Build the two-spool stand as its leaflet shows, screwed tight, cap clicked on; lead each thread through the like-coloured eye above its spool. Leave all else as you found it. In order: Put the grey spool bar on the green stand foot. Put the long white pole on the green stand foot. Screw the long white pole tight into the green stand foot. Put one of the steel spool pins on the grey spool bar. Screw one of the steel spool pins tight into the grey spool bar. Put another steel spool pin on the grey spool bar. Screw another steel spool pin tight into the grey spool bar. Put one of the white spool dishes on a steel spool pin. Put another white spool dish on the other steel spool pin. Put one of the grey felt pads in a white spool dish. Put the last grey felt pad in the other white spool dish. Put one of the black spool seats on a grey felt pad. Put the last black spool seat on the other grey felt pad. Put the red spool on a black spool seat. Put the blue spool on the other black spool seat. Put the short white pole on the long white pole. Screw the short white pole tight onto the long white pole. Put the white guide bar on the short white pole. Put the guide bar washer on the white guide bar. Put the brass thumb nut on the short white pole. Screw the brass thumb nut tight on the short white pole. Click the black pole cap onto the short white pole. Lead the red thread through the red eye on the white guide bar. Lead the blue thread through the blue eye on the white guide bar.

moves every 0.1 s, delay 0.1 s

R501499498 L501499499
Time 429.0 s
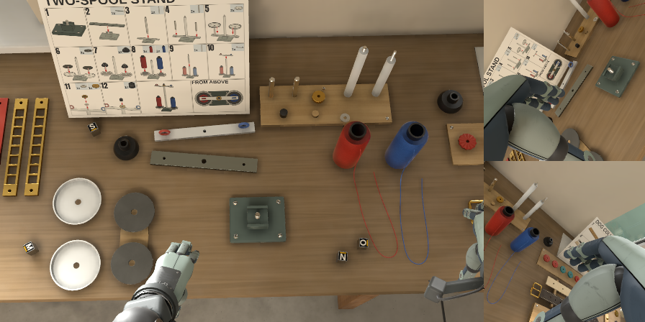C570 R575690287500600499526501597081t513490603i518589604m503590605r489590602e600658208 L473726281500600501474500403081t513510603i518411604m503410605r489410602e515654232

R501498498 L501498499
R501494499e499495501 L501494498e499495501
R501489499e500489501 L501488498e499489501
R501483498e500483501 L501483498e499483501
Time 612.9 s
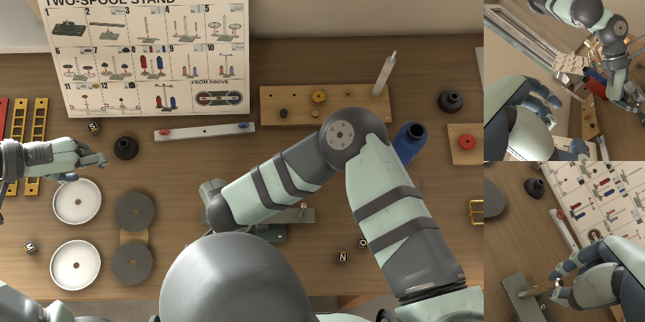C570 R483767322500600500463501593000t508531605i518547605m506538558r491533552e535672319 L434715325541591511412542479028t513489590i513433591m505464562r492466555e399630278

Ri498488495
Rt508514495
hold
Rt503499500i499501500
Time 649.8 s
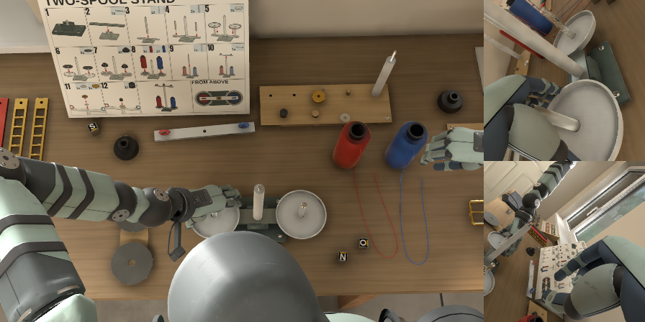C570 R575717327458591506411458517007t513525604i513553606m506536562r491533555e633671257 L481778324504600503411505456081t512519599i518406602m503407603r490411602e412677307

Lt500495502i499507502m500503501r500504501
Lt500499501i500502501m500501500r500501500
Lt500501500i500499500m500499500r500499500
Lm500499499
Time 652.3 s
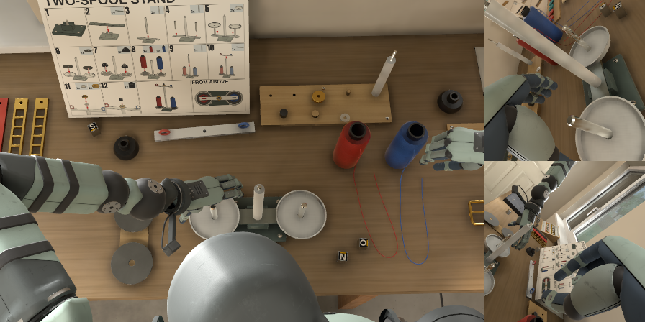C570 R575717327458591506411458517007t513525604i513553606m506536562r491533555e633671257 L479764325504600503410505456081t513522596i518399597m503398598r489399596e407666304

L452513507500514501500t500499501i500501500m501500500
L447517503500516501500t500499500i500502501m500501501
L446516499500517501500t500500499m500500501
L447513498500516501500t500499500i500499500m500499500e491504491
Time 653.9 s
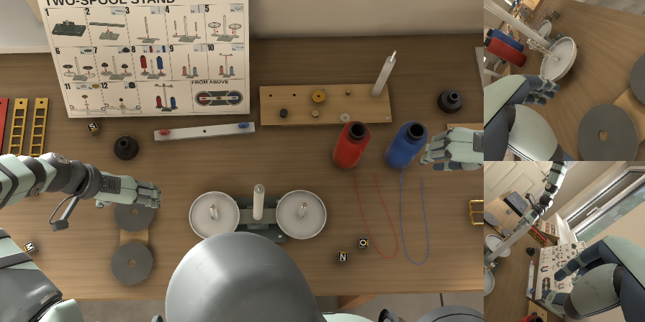C570 R575717327458591506411458517007t513525604i513553606m506536562r491533555e633671257 L438773328502600501400502497081t513519598i518402599m503401600r489401597e398665296

hold
L500507499
L500514499
L500518499
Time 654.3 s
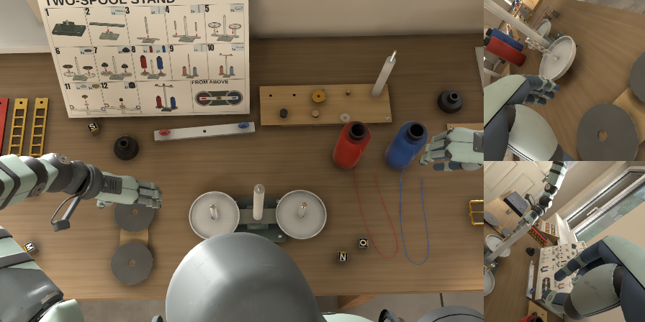C570 R575717327458591506411458517007t513525604i513553606m506536562r491533555e633671257 L438775328502600501400502497081t513519598i518402599m503402600r489401597e398666296

L500519499
L500520499
L500519499
L501517500
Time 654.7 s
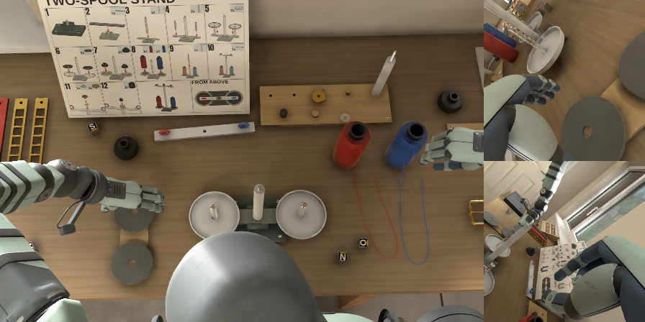C570 R575717327458591506411458517007t513525604i513553606m506536562r491533555e633671257 L438784328502600501400502497081t513519598i518402599m503402600r489401597e401675299

L500515499
L500509499
hold
hold
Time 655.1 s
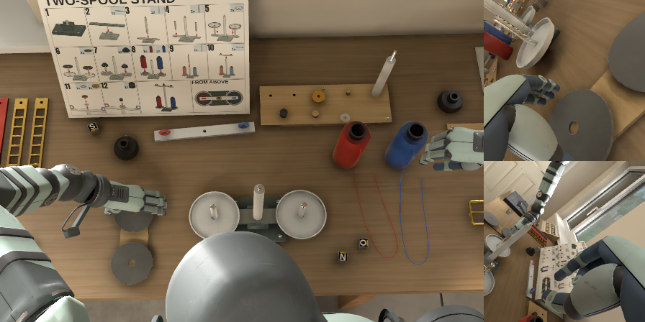C570 R575717327458591506411458517007t513525604i513553606m506536562r491533555e633671257 L438789328502600501400502497081t513519598i518402599m503402600r489401597e403679300

Lt500499501i500503502m500501501r500501501
Lt500496502i500506503m500504503r500505503
Li500506504m500505503
Lt500497502i500506503m500505503r500505503
Li500506503m500505503r500505503
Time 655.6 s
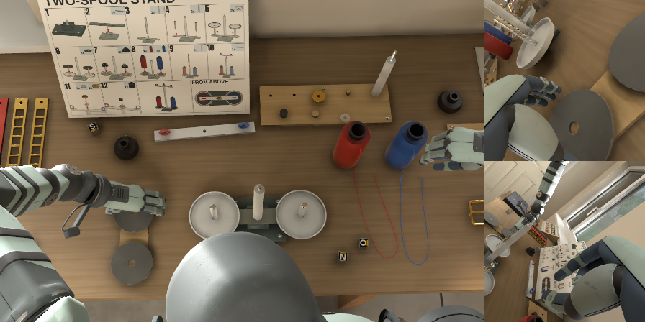C570 R575717327458591506411458517007t513525604i513553606m506536562r491533555e633671257 L438789328502600501400502497081t512516600i518406602m503405602r489405599e403679300

Lt500499501i500506502m500505502r500505502
Lt500498501m500506501r500505501
Lt500495502i500503501m500506500r500505501
Lt500495502i500504500m500505500r500505500
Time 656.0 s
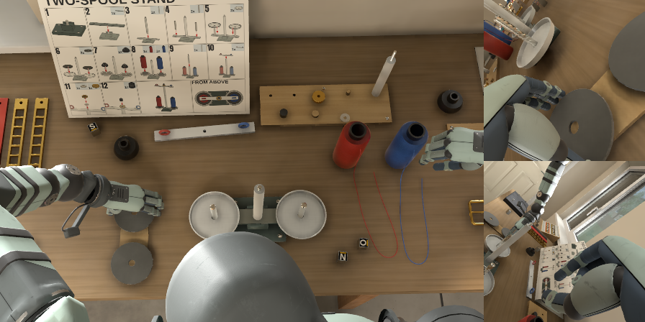C570 R575717327458591506411458517007t513525604i513553606m506536562r491533555e633671257 L438788328502600501400502497081t512514601i517413605m503411605r490410602e402679300

Lt500496502i500506500m500506500r500506500
Lt500501499i500501500m500506500r500505500
Lm500501500r500505500
Lt500494502i500504501r500506500
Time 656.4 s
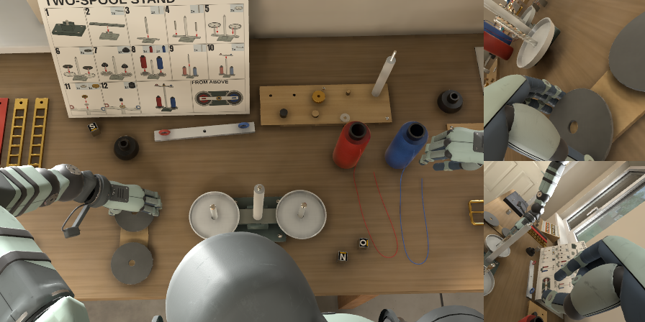C570 R575717327458591506411458517007t513525604i513553606m506536562r491533555e633671257 L438788328502600501400502497081t512514602i518416605m503417605r490417602e402679300

Lt500487504i500507501m500500501
Li500508501m500503500
Li500508501m500505500
Lt500488504i500508501r500503500
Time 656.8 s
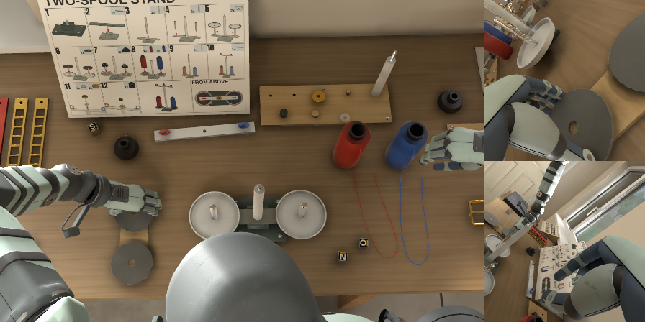C570 R575717327458591506411458517007t513525604i513553606m506536562r491533555e633671257 L438788328502600501400502497081t513512602i518418605m503417605r490421602e402678300

hold
hold
L500490499
L501480500
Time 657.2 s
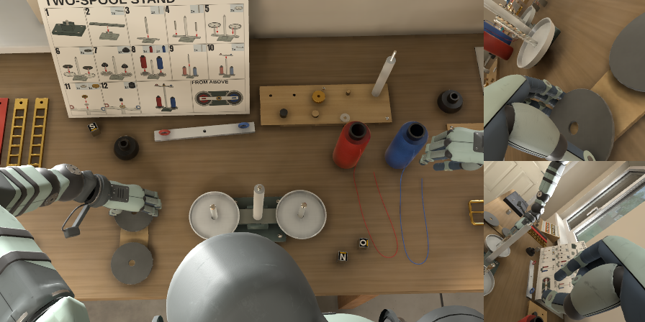C570 R575717327458591506411458517007t513525604i513553606m506536562r491533555e633671257 L438788328502600501400502497081t513512602i518418605m503418605r489422602e402678300

L506473503500498500500
L514473506500496500500e496483497
L529476514500493500500
L541482521500490500500
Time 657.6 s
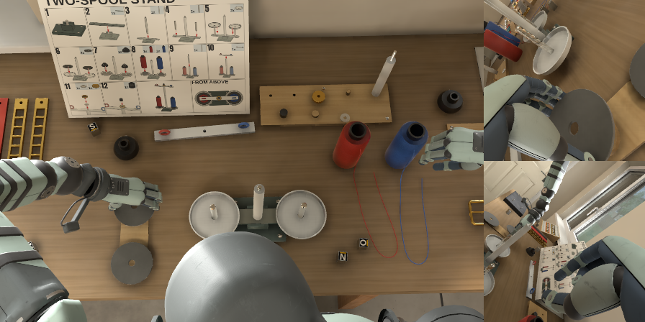C570 R575717327458591506411458517007t513525604i513553606m506536562r491533555e633671257 L441779330502600501400502494081t513512603i518418605m503418605r489422602e400671299

L547484524500488500500
L548484524500488500500
L548483523500488500500t498488503i499507501r501503501
L548483521500487499500
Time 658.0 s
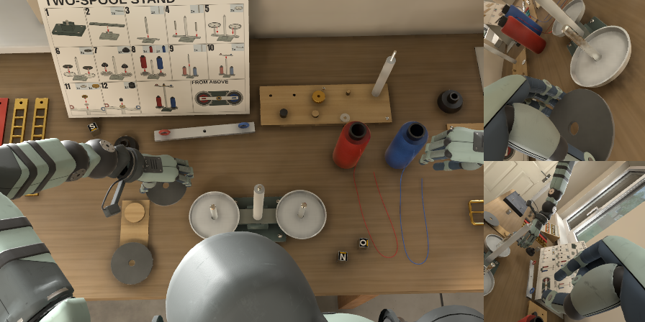C570 R575717327458591506411458517007t513525604i513553606m506536562r491533555e633671257 L462771341501600501403502476081t513512603i518418605m503418605r489422602e409667306

L548481518501487499500e521498514
L549480515501486500500r500502500e523497514
L549479512500486500500
L549478509500485500500
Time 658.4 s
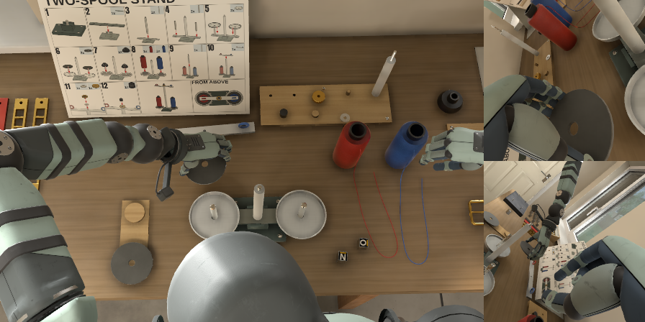C570 R575717327458591506411458517007t513525604i513553606m506536562r491533555e633671257 L480764348502600502409502459081t512513602i518419605m503418605r490422602e416666310

L549477506501485500500t500489504
L549476503501484500500
L549476499500483500500
L549479493500483500500e544493510
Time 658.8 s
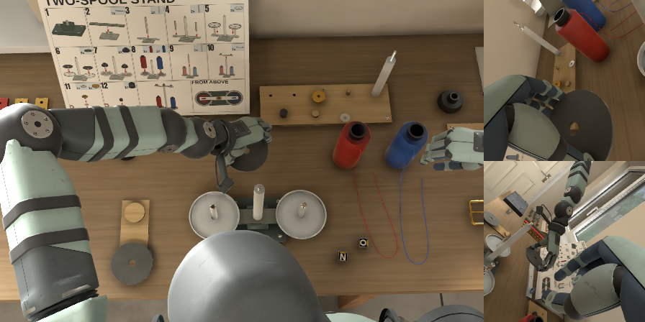C570 R575717327458591506411458517007t513525604i513553606m506536562r491533555e633671257 L504753351501600502422503438081t512513602i518419605m503419605r490422602e435660318

L544487480500482500500e544500508
L537498466500482499500
L526507456501484499500
L517514452500486500500
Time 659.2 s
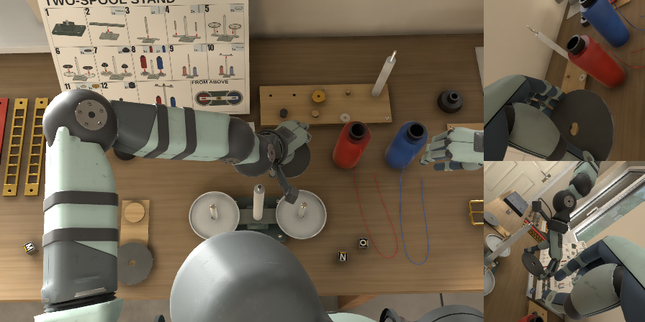C570 R575717327458591506411458517007t513525604i513553606m506536562r491533555e633671257 L521749344501600502438503422081t512513602i518419605m503419605r490422602e448660320

L511516459500489500500
L508516469500492500500
L504516482
L500516493
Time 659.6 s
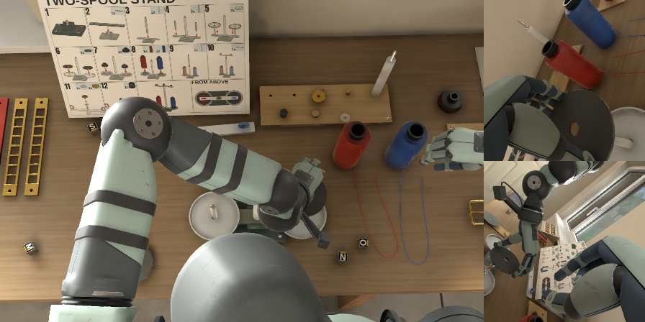C570 R575717327458591506411458517007t513525604i513553606m506536562r491533555e633671257 L527756327501600503452503412081t512512602i518419605m503419605r490422602e464667320

L498510498500499500500
hold
L500500499t501491502i500505500m500503500r500501500
Lt501503499i501497499m500502500r500501500
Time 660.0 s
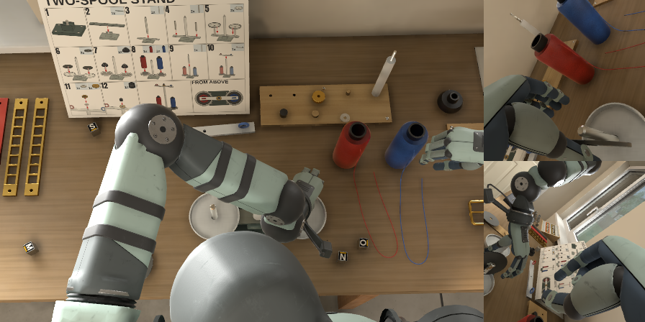C570 R575717327458591506411458517007t513525604i513553606m506536562r491533555e633671257 L527760326501600503453503412067t512503605i517425606m503421605r490423602e466670319

Lt501501499i501499499m500505500r500505500
Li500502499m500505500
Lt500498499m500505500r500505500
Lt500497499i500505500m500505500r500505500
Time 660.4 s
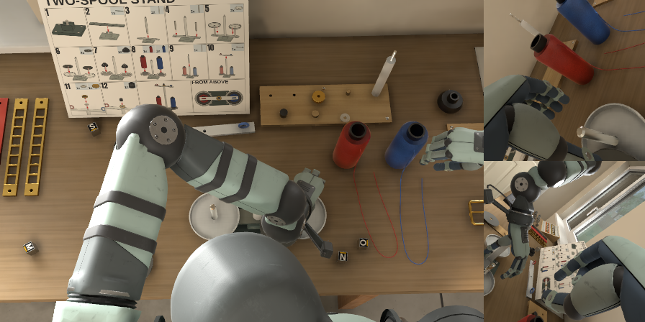C570 R575717327458591506411458517007t513525604i513553606m506536562r491533555e633671257 L528761326501600503453503412064t513502605i518425605m503426605r490427602e466670319

Lt500497499i500506500m500505500r500505500
Lt500495500m500505500r500505500
Lt500494500i500505500m500505500r500505500
Lt500494500i500505500m500505500r500505500
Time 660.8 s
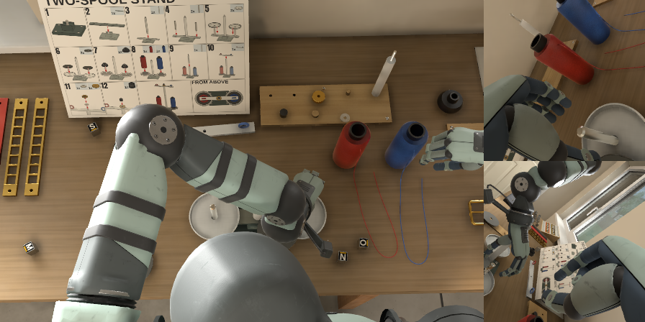C570 R575717327458591506411458517007t513525604i513553606m506536562r491533555e633671257 L528761326501600503453503412054t513498604i518432605m503432605r490433602e466670319

Lt500494500i500505500m500505500r500505500
Lt500494500i500505500m500505500r500505500
Lt500494500i500505500m500505500r500505500
Lt500495500i500504500m500505500r500505500
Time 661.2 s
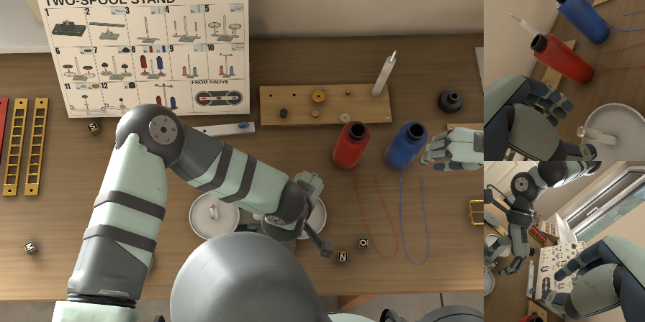C570 R575717327458591506411458517007t513525604i513553606m506536562r491533555e633671257 L528761326501600503453503412039t513490604i518439605m503438605r490440602e466670319

Lt500495500i500504500m500505500r500505500
Lt500495500i500504500m500505500r500505500
Lt500495500i500504500m500505500r500505500
Lt500495500i500504500m500505500r500505500
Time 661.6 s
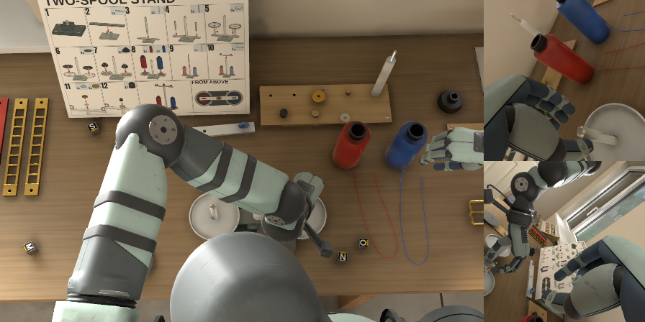C570 R575717327458591506411458517007t513525604i513553606m506536562r491533555e633671257 L528761326501600503453503412028t513484604i517444605m503444605r490446602e466670319

Lt500495500i500504500m500505500r500505500
Lt499495500i500505500m500505500r500505500
Lt499495500i500505500m500505500r500505500
Lt500495500i500505500m500505500r500505500
